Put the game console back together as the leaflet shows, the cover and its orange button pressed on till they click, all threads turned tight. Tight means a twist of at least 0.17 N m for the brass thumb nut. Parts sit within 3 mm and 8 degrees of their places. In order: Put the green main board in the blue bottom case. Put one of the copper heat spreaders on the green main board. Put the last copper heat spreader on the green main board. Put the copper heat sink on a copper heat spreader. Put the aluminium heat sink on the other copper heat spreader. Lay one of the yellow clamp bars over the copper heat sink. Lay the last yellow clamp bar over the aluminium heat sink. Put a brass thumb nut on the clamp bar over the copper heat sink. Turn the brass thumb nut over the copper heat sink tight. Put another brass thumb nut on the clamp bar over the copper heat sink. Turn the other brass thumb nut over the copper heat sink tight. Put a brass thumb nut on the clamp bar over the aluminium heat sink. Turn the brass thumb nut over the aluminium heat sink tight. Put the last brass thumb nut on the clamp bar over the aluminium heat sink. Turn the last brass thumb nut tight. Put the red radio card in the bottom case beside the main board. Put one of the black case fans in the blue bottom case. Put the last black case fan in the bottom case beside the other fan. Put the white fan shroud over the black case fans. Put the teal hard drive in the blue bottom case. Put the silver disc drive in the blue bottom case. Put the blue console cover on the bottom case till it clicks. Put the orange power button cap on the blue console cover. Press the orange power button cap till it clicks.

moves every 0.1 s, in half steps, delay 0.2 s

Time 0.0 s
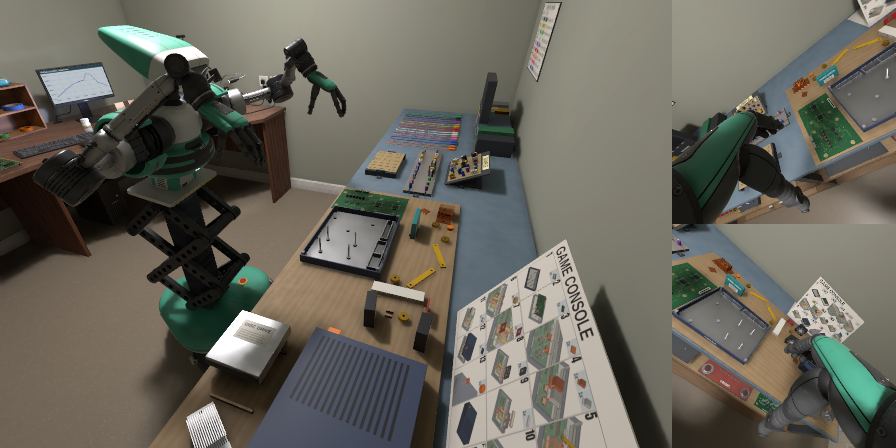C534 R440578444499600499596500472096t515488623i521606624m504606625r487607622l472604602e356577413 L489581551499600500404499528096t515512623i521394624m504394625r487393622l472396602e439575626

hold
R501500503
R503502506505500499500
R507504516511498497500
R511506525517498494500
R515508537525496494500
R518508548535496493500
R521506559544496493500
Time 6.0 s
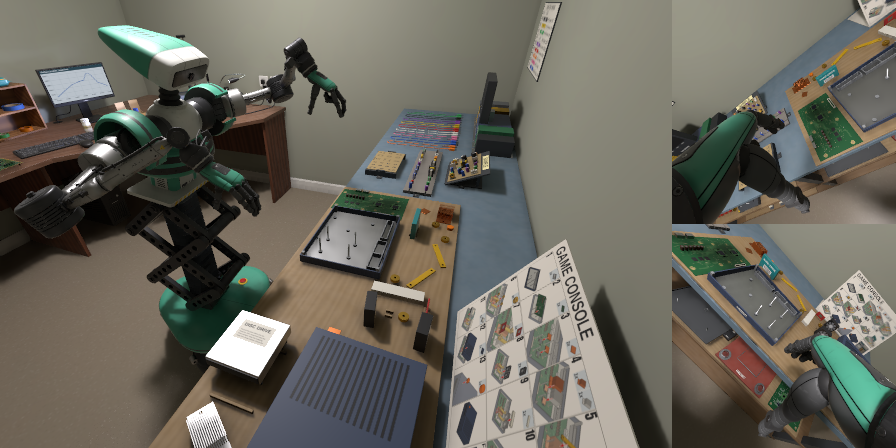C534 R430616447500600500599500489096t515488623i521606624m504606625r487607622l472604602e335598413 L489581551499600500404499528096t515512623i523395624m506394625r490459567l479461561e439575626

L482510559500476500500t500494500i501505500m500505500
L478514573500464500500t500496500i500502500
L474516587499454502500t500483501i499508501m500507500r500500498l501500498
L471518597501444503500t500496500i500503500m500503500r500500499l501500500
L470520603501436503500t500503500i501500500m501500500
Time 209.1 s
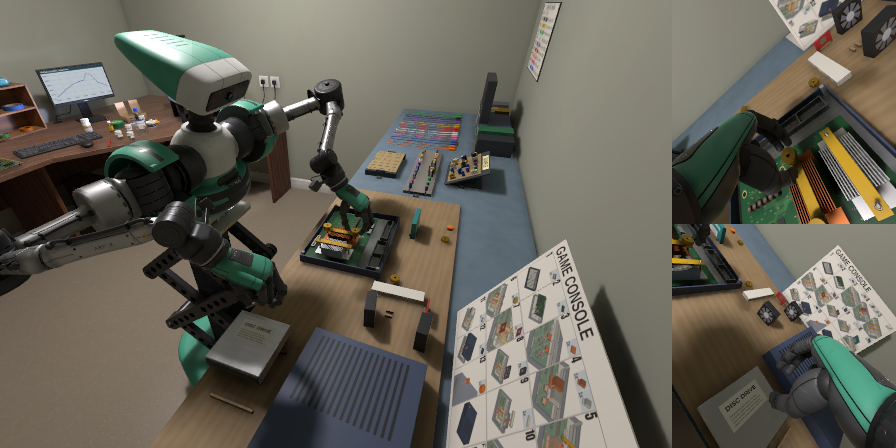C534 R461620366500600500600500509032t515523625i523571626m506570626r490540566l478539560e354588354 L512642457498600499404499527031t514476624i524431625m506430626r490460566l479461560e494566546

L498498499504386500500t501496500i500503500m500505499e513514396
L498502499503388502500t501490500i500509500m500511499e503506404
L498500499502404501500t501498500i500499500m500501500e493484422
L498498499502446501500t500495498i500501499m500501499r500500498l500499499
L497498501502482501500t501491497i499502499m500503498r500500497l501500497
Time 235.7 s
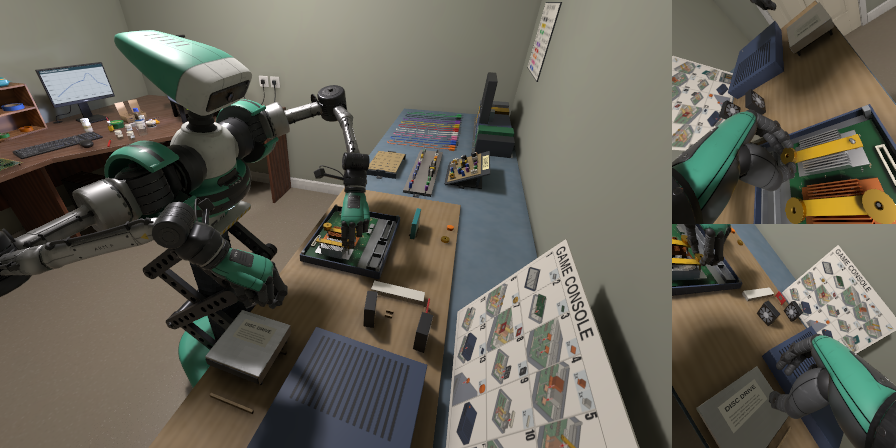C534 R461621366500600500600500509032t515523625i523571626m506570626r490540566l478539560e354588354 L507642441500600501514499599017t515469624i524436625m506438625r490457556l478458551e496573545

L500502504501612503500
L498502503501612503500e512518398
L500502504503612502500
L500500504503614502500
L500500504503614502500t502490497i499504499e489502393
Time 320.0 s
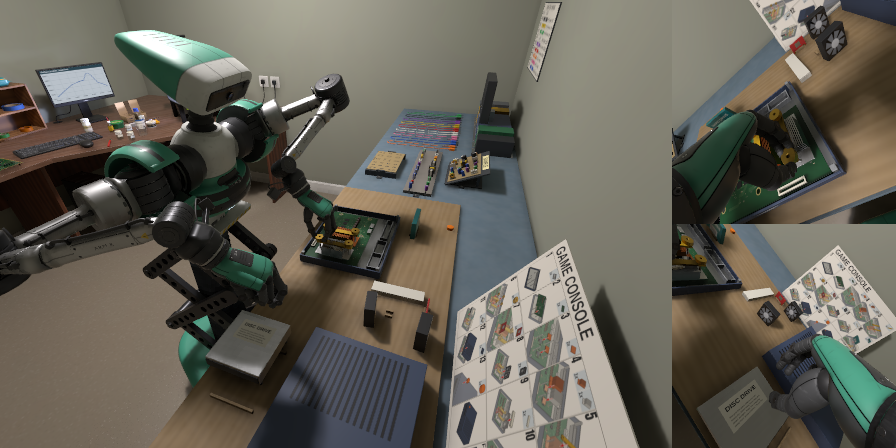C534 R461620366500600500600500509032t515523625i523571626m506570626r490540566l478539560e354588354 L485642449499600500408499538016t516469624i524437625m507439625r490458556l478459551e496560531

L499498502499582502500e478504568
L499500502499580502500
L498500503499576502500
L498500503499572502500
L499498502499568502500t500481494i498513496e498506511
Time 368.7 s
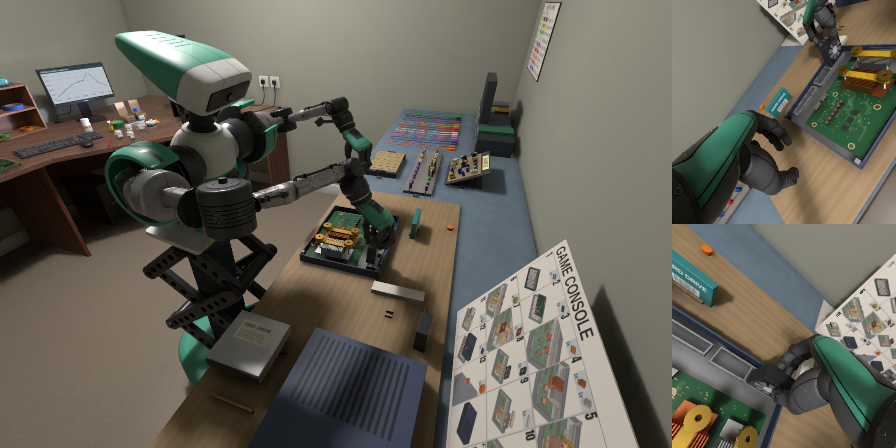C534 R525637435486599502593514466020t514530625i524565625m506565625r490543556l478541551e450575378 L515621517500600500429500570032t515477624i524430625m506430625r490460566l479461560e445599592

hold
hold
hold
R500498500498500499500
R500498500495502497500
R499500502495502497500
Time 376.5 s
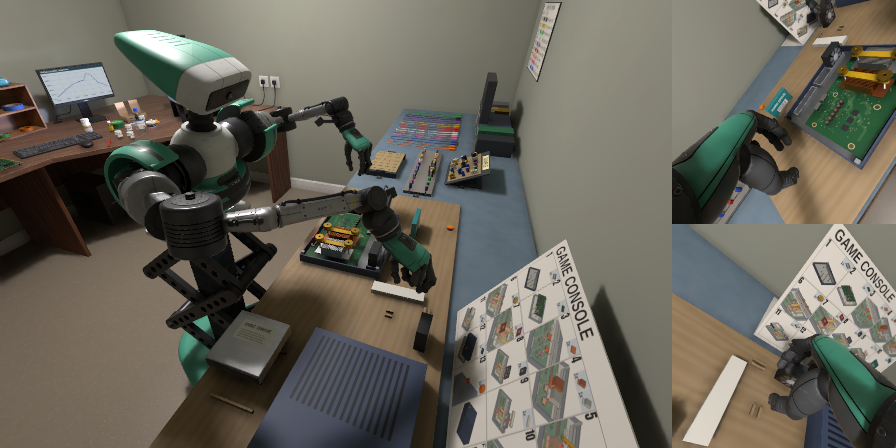C534 R540633390499600498591500458037t515521624i523573625m506573625r490540566l479539560e439577365 L515621517500600500429500570032t515477624i524430625m506430625r490460566l479461560e444599592

R514520448
R510524467
R505516484
hold
hold
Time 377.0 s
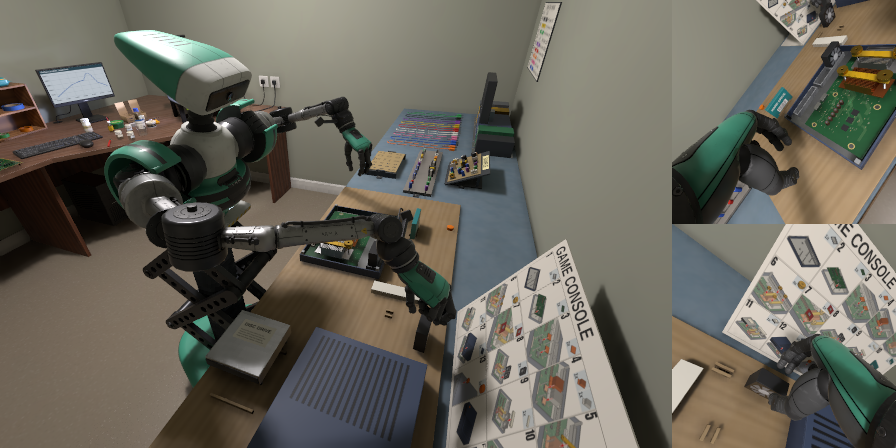C534 R545637371499600500590501457037t515521624i523573625m506573625r490540566l479539560e440581364 L515621517500600500429500570032t515477624i524430625m506430625r490460566l479461560e444599592

R499500502
R500502500
R502514501501496498500
R501524503499492497500e498506496
R499530502e499506497
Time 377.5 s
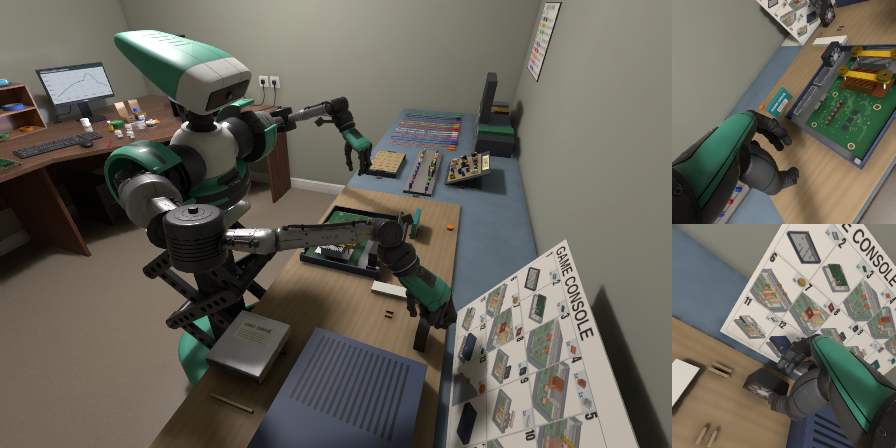C534 R546638370499600500590500457037t515521624i523573625m506573625r490540566l479539560e440582364 L515621517500600500429500570032t515477624i524430625m506430625r490460566l479461560e444599592

R500526500t500503500i501498500m500497500
R500518500t500505500i501496500m500495500
R500506500500502500500t500505500i500496500m500495500
Rt500505500i500496500m500495500
R500498500500500500500t500504500i500496500m500495500
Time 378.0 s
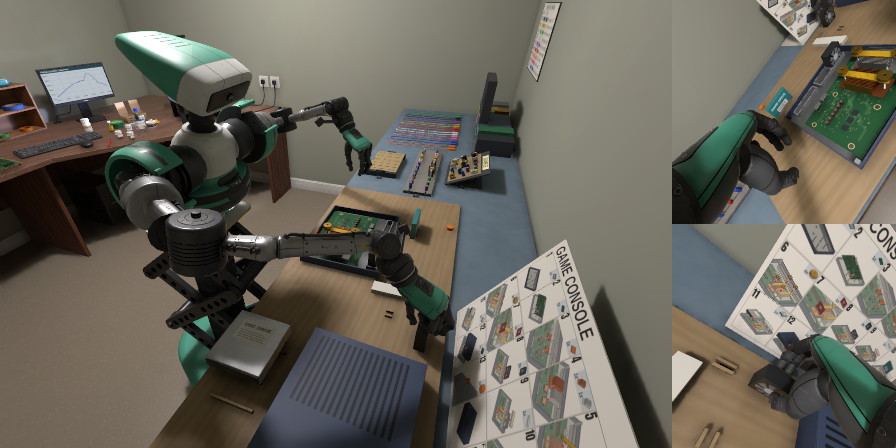C534 R546645370500600500592499460032t515523624i524571625m506570625r490540566l479539560e439584364 L515621517500600500429500570032t515477624i524430625m506430625r490460566l479461560e445600592

Rt500504500i500496500m500495500
Rt499500500i500496500m501500500
Ri500496500
Rt500507498i499499499m500496498r500500499l500500499
Rt502515496i499497499m499493498r500500497l501500497
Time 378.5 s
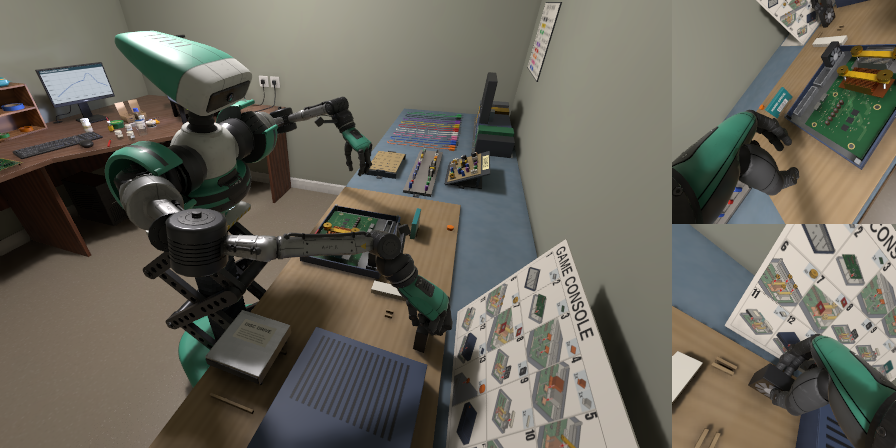C534 R546645370500600500592499460023t515527625i524565625m506565626r490540566l479539560e440584364 L515621517500600500429500570032t515477624i524430625m506430625r490460566l479461560e445599592

Rt502520494i499494498m499491497
Rt502518495i499492498r500500497l501501497
Rr500500497
R498496499r500500497l500500498
R498490499t501516495r500500497l500500498
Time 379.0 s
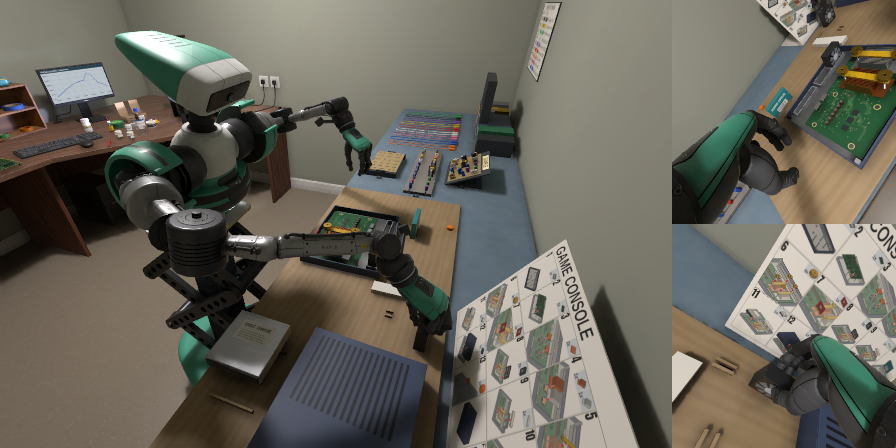C534 R546645370500600500592499460020t515530624i524565625m506565625r490540563l479539557e440584364 L515621517500600500429500570032t515477624i524430625m506430625r490460566l479461560e445599592

R500482500
R499474502r500501497l500501498
R499462502500498500500
R500450504
R498434515501498503500r500501499l500501498
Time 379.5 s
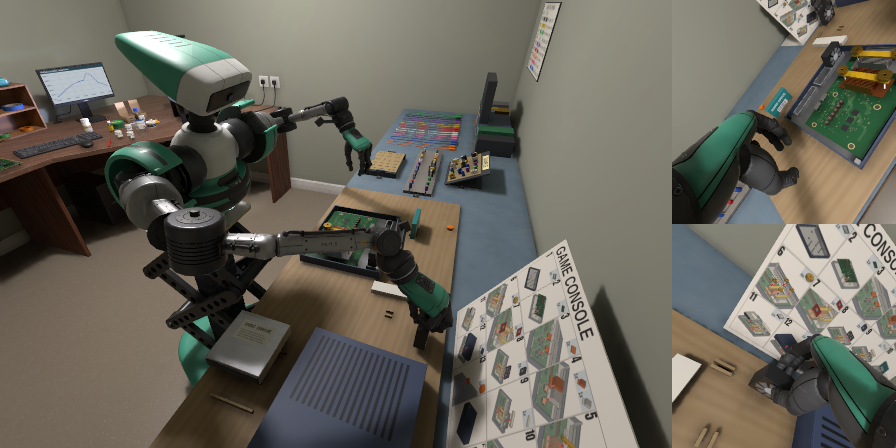C534 R546641370501600500592499460020t515530624i523565625m506564625r490540559l479540553e439583364 L515621517500600500429500570032t515477624i524430625m506430625r490460566l479461560e445599592

R494426529500498504500e500462507
R491430558500498504500
R487442581500498504500r499501499
R485464600499498506500
R483482608499498506500
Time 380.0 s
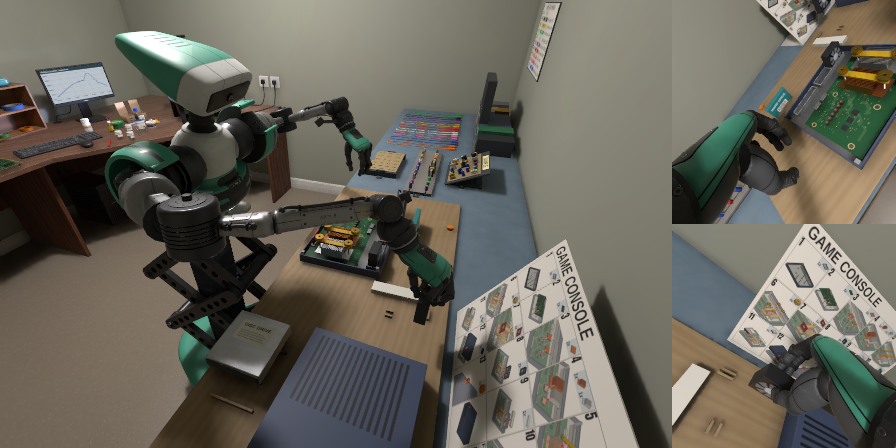C534 R545625376499600499592501461020t515530624i523565625m506564625r490542557l478542551e439575365 L515621517500600500429500570032t515477624i524430625m506430625r490460566l479461560e445600592

R482494610499498506500e524482530
R482498610499496506500e527478537
R483500611499496506500
R482498613499498506500
R482500610499498506500
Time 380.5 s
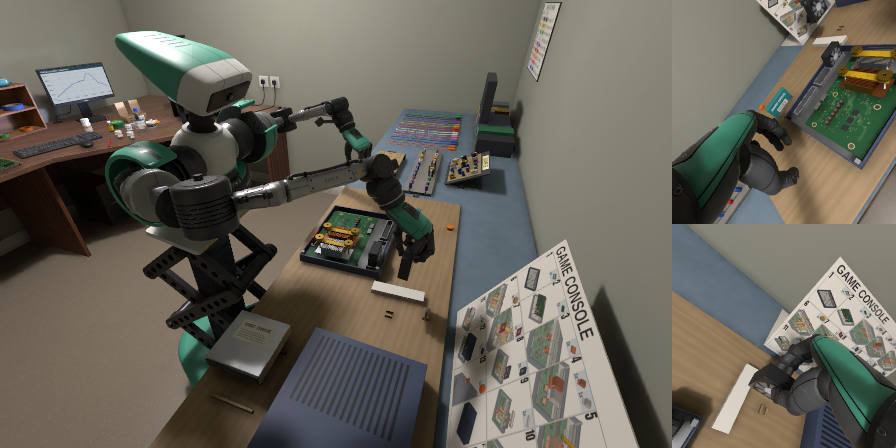C534 R540621404494600498593505463020t515530624i523565625m506564625r490542556l478542551e445570372 L515621517500600500429500570032t515477624i524430625m506430625r490460566l479461560e445599592

R482498610499498506500
R483500608500498504500e531490558
R483502604500498504500e526492557
R485506589e522494553
R489508575
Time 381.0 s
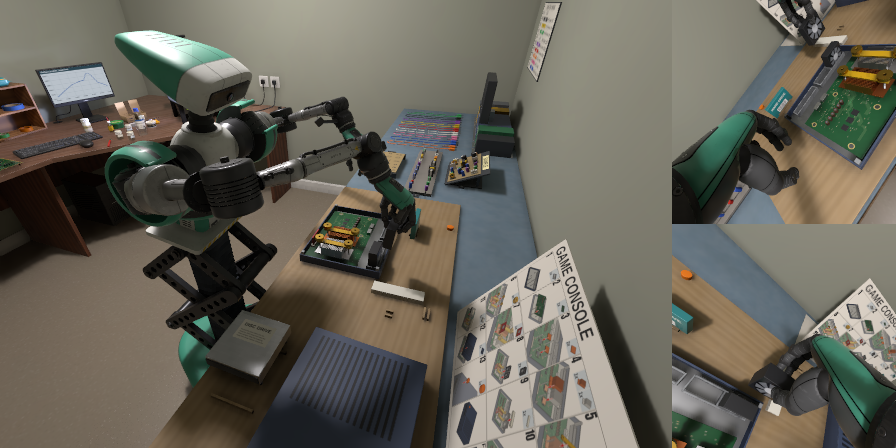C534 R535621433489599497593509465020t515530624i523565625m506564625r490542556l478542551e453568385 L515621517500600500429500570032t515477624i524430625m506430625r490460566l479461560e445599592

R490520552
R494524534
R496518514
hold
hold
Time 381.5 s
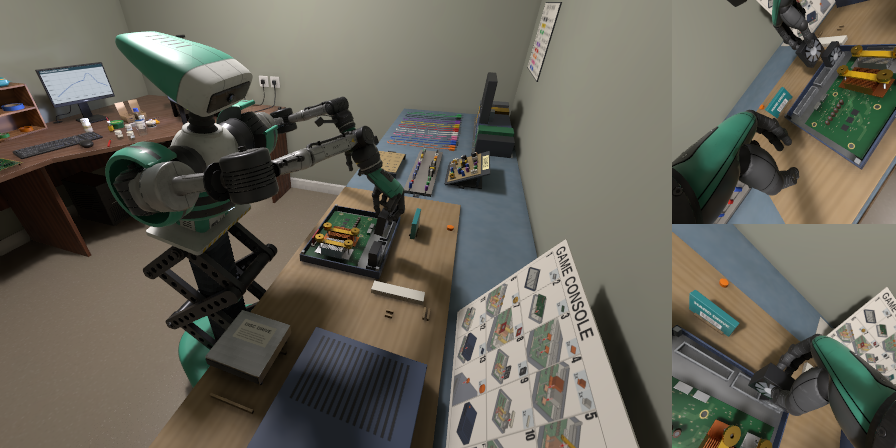C534 R532625450488599496593510465020t515530624i523565625m506564625r490542556l478542551e457568396 L515621517500600500429500570032t515477624i524430625m506430625r490460566l479461560e445600592

hold
hold
R502512501500496500500
R504526500500494500500t500515495m500491496
R504540500502492501500
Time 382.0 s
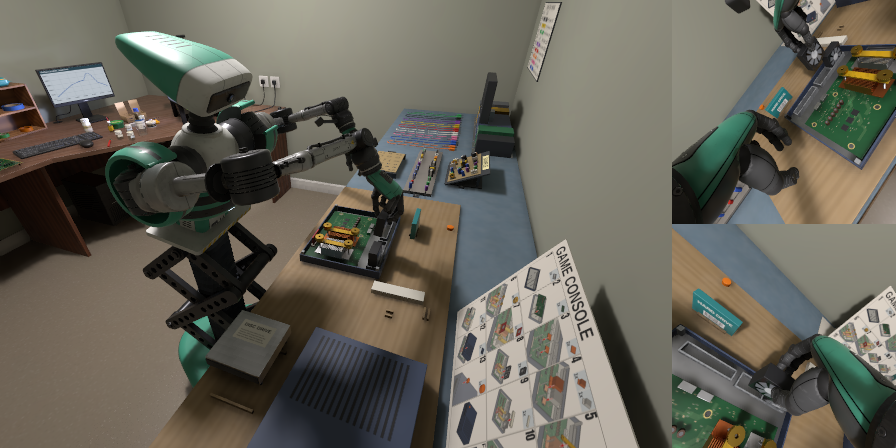C534 R532626451488599496593510466020t515530624i523565625m506564625r490542556l478542551e458569396 L515621517500600500429500570032t515477624i524430625m506430625r490460566l479461560e445600592

R502544501502494501500
R498542499
R500530500500498500500
R500516500
hold
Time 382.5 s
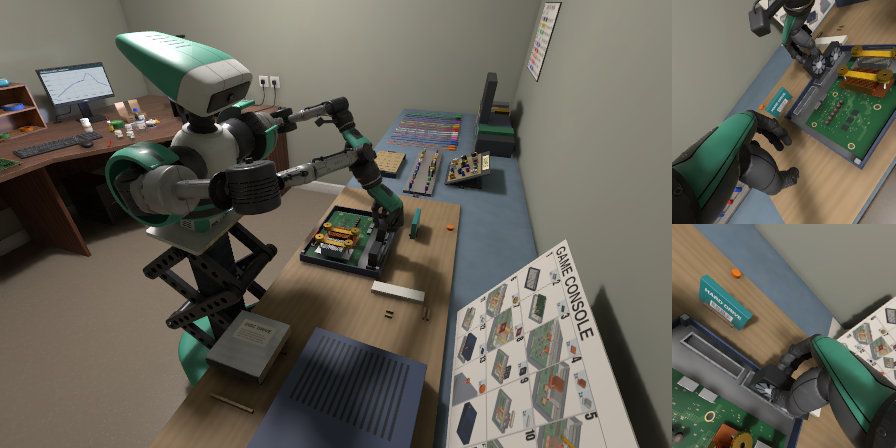C534 R533635451487599496595511470020t515529624i523564625m507564625r490542556l478542551e459574395 L515621517500600500429500570032t515477624i524430625m506430625r490460566l479461560e445600592

hold
hold
R498500499500502500500
R498500499503506499500
R498502499503506499500
R500504500
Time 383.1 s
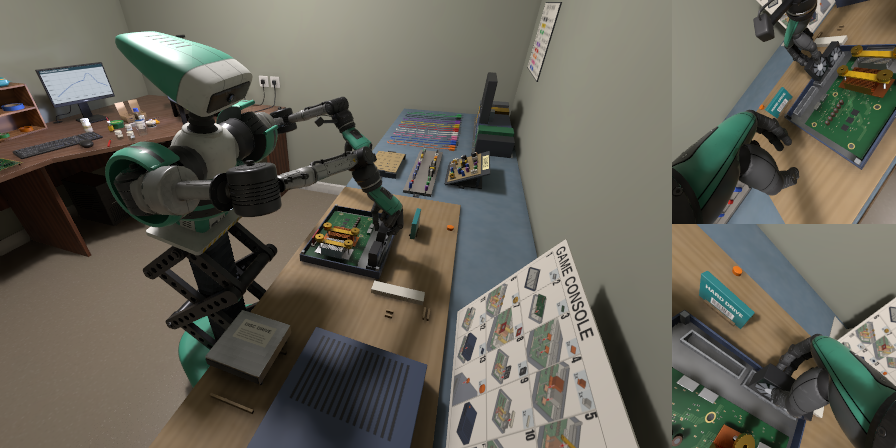C534 R533637451487599496595511470020t515529624i523564625m507564625r490542556l478542551e459575395 L515621517500600500429500570032t515477624i524430625m506430625r490460566l479461560e445600592

R500508500
R500508500
R500506500e501494505
R500504500e501494505
hold
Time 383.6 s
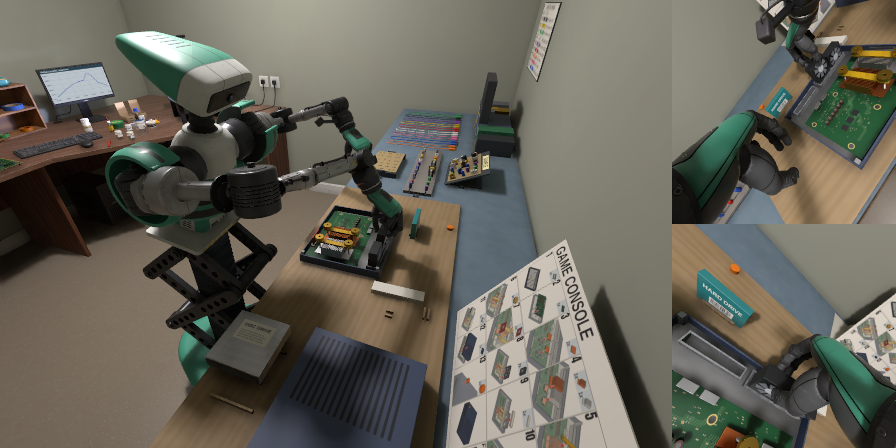C534 R533639451487599498594511468020t515529624i523564625m507564625r490542556l478542551e459576395 L515621517500600500429500570032t515477624i524430625m506430625r490460566l479461560e445600592

R497504501
hold
R500504500
R500504500
Rt502516496m499491497
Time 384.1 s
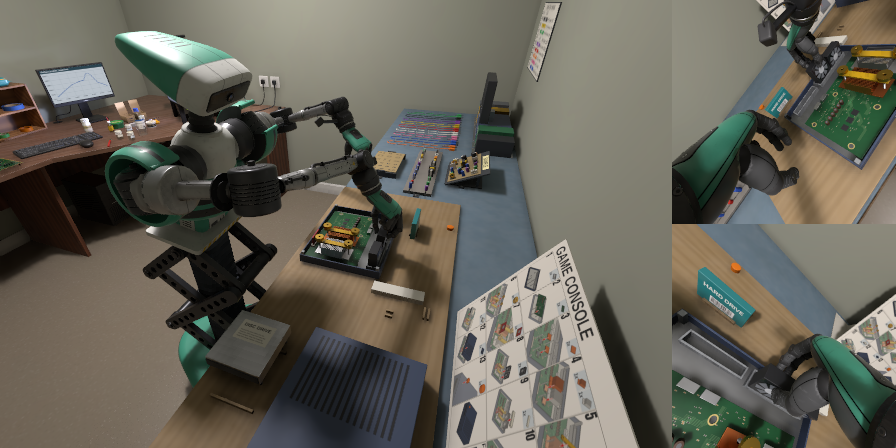C534 R532640451487599498594511468020t515529624i523564625m507564625r490542556l478542551e459575395 L515621517500600500429500570032t515477624i524430625m506430625r490460566l479461560e445600592

R500498500
hold
hold
hold
hold
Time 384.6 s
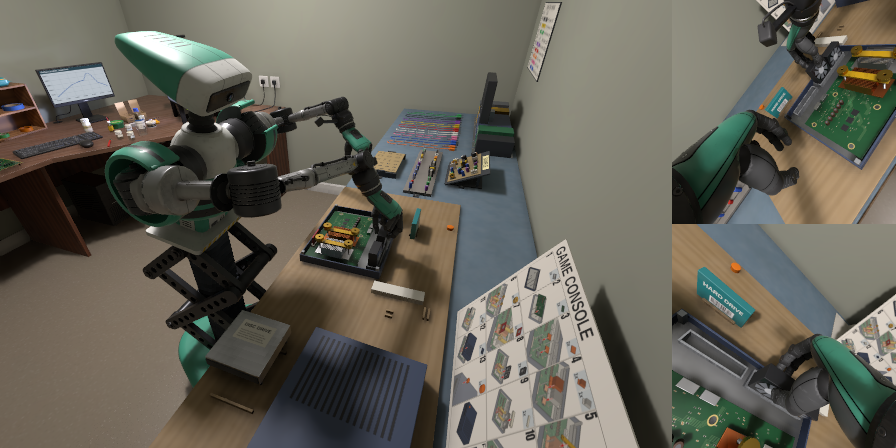C534 R533640451487599498594511468020t515529624i523564625m506564625r490542556l478542551e459576395 L515621517500600500429500570032t515477624i524430625m506430625r490460566l479461560e445600592

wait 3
R502498501
R505498503
R505500503
R502502501503502499500
R499504497505502499500
R500504493509502496500
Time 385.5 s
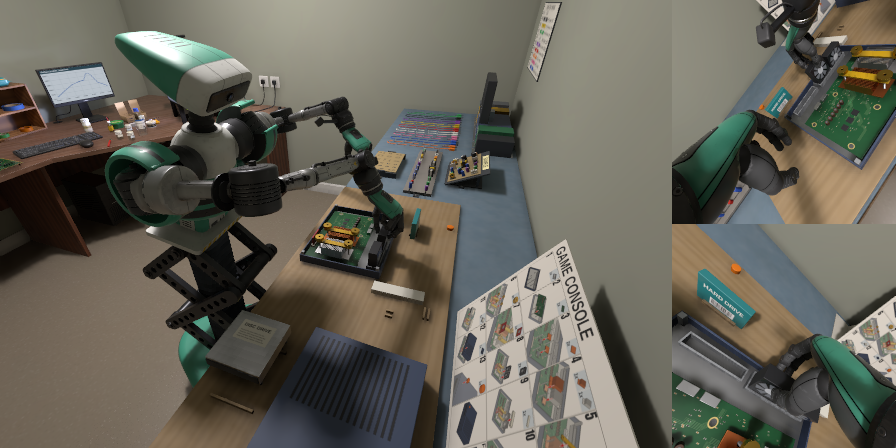C534 R533640451487599498594512468020t515529624i523564625m506564625r490542556l478542551e459576396 L515621517500600500429500570032t515477624i524430625m506430625r490460566l479461560e445600592

R498504492511502493500
R493504496506500490500
R491504499498500487500
R489504503495500485500
R489504503493500484500
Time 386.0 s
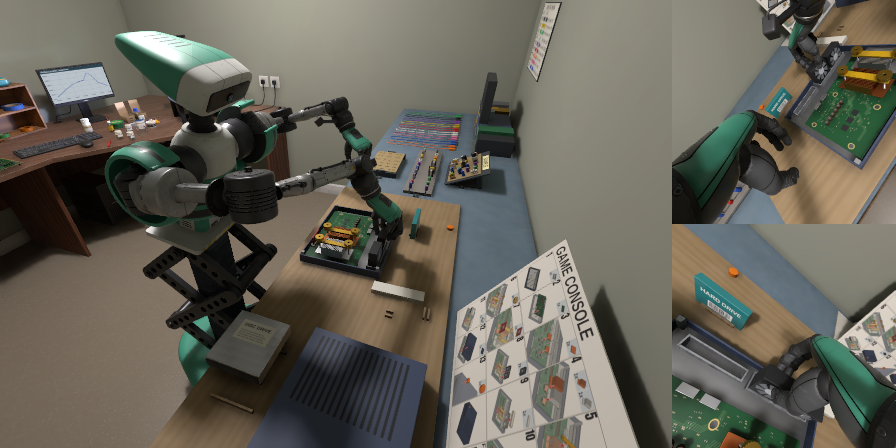C534 R533641450491600505594510467020t515529624i523564625m506564625r490542556l478542551e458577391 L515621517500600500429500570032t515477624i524430625m506430625r490460566l479461560e445600592

R492506502495500488500
R495508501
R497510501
R500508500
R500506500
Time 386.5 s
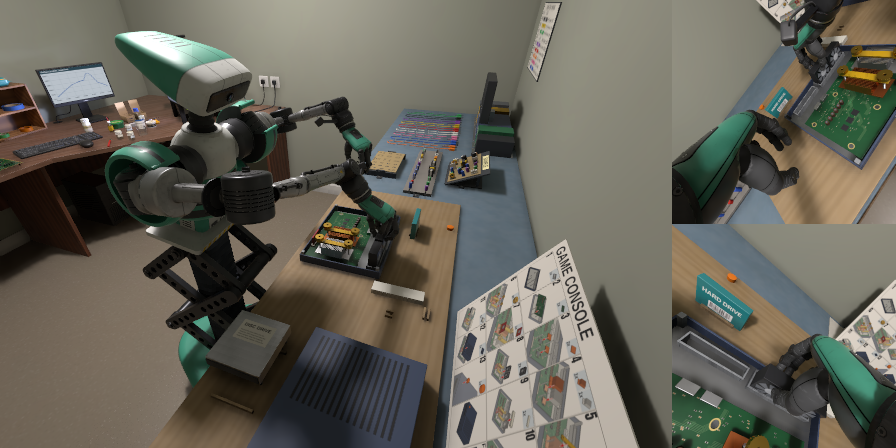C534 R531643451502600501595498467020t515529624i523564625m506564625r490542556l478542551e457576390 L515621517500600500429500570032t515477624i524430625m506430625r490460566l479461560e445600592

hold
R500508500
hold
R500500500500500500500
hold
hold
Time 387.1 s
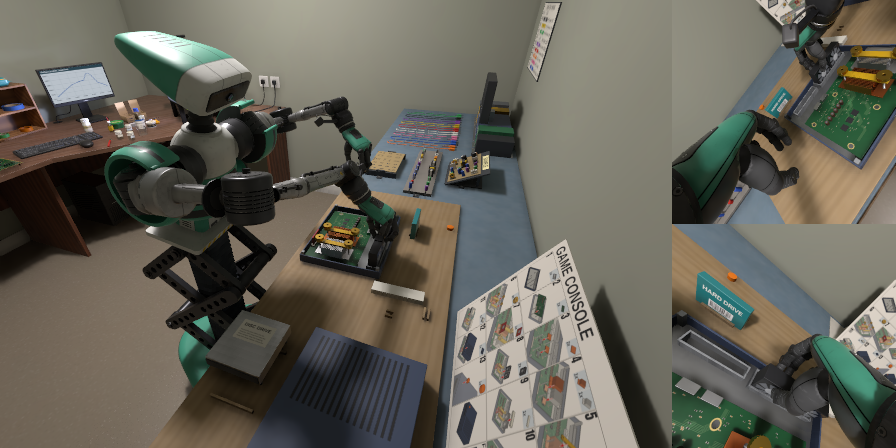C534 R531644451502600501595498467020t515529624i523564625m506564625r490542556l478542551e457577390 L515621517500600500429500570032t515477624i524430625m506430625r490460566l479461560e445599592

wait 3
Rt501515496m500492497
Rt501507498i500497499m500496499
R498500499499498502500t500499500i500501500m499500500
Rm500501500
R500498500500502500500t500499500i500502500m500502500
R500494500t500498500i500502500m500502500
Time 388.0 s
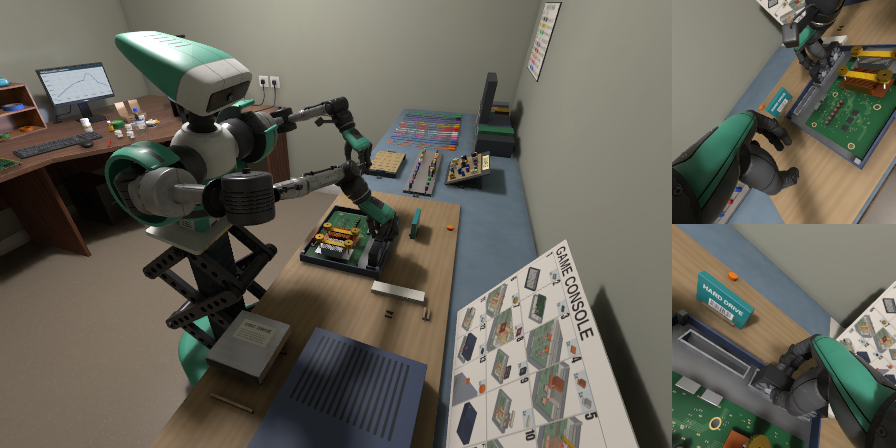C534 R531644451502600500595499468023t515527624i524565625m506565625r490542556l478542551e457577390 L515621517500600500429500570032t515477624i524430625m506430625r490460566l479461560e445600592

R500486500t500497500i500503500m500503500
R500478500t500496500i500503500m500504500r500498503l500499501
R499474497500498500500t500498500m500503500r500498506l501498505
R501470487500486500500t500494500i500506500m500507500r500498506l500499504
R504468470502470501500t500493500i500508500m500508500r500500503l500499503
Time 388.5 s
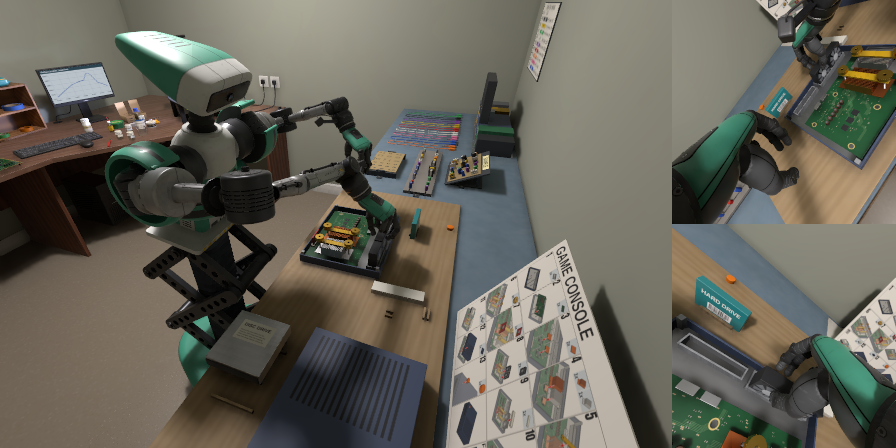C534 R531640451502600500594498467030t515524624i524569625m506569625r490541558l478541552e457576390 L515621517500600500429500570032t515477624i524430625m506430625r490460566l479461560e445600592

R508474447502452501500r500500502l500500502
R510484432501438503500r500500502e455500427
R510492427499430502500l501500502
R512494428500426500500r500500502
R511500430502426501500r500500502l500500502
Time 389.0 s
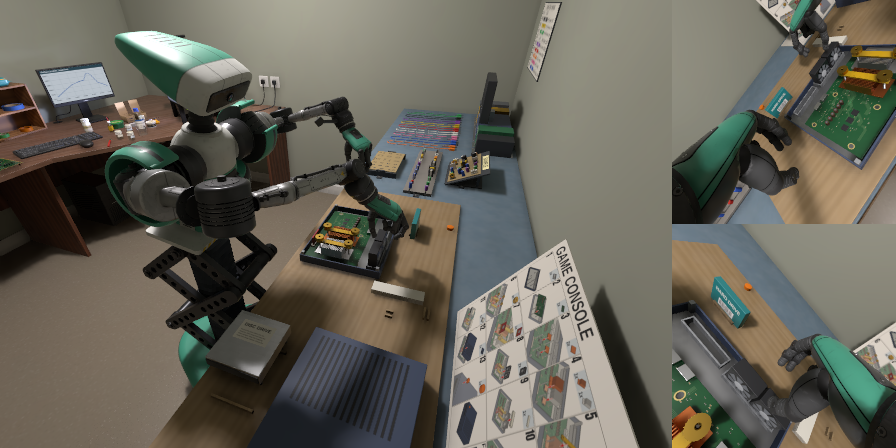C534 R533635439500600501600500505045t515517624i524577625m506577625r490540564l478540557e450575377 L515621517500600500429500570032t515477624i524430625m506430625r490460566l479461560e445600592

R511502430502426501500l500500502
R511504430500426500500
R511506430500426500500
R510516427500426500500
R508528431500428500500
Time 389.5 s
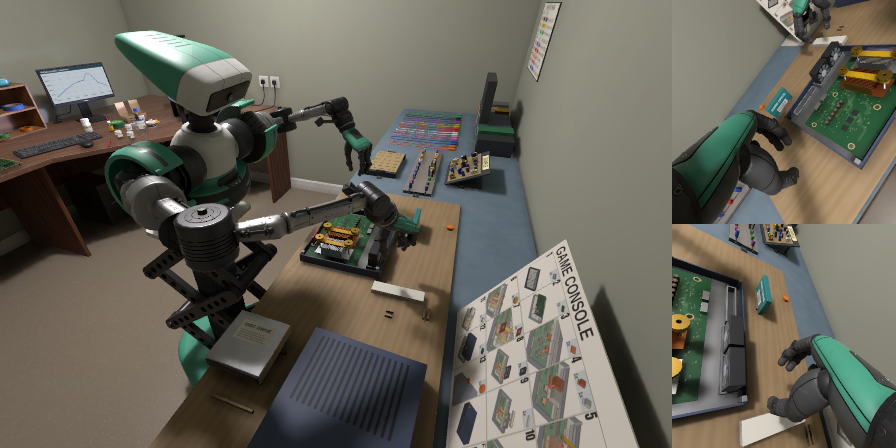C534 R535634423499600500580501560046t515516624i524577625m506578625r490540566l478540559e443584367 L515621517500600500429500570032t515477624i524430625m506430625r490460566l479461560e445599592

R507544444501440498500
R506552459500458500500
R503552476498478499500
R501542491
R499526497
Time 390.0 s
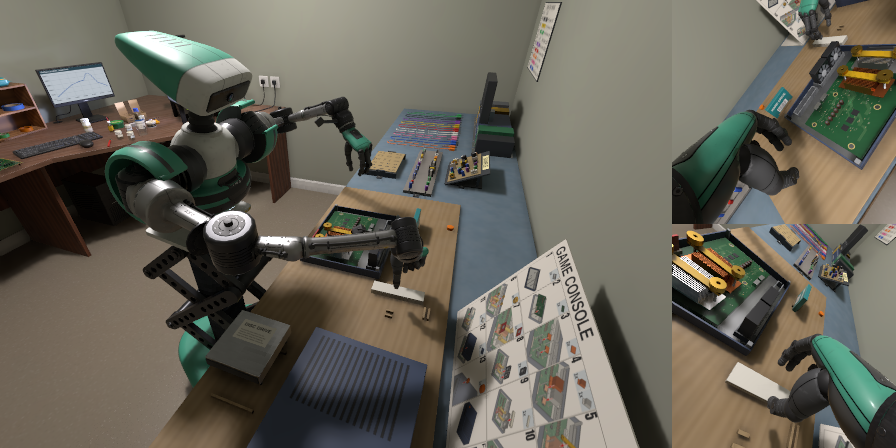C534 R538644406499600501534500594046t515516624i524577625m506578625r490540566l478540559e450594376 L515621517500600500429500570032t515477624i524430625m506430625r490460566l479461560e445599592

Re500496500
hold
hold
hold
R499504502
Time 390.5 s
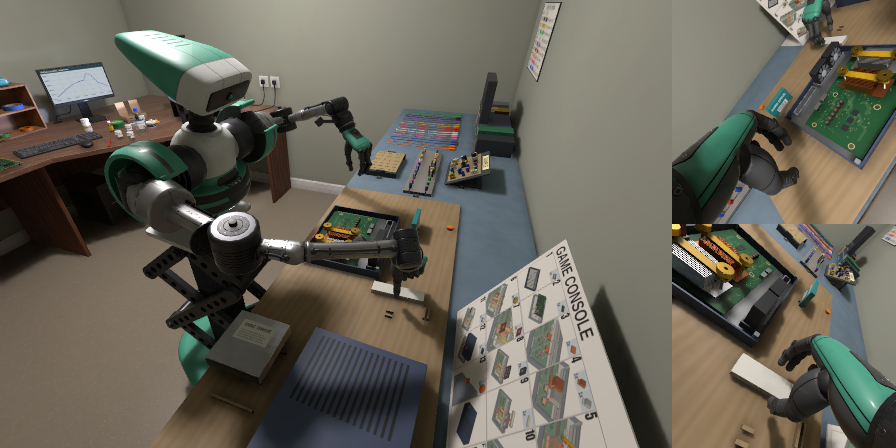C534 R538649406499600500533500594046t515516624i524577625m506578625r490540566l478540559e451595378 L515621517500600500429500570032t515477624i524430625m506430625r490460566l479461560e445599592

R499508502
R499510502
R500510500
R500510500
R500510500
R500510500
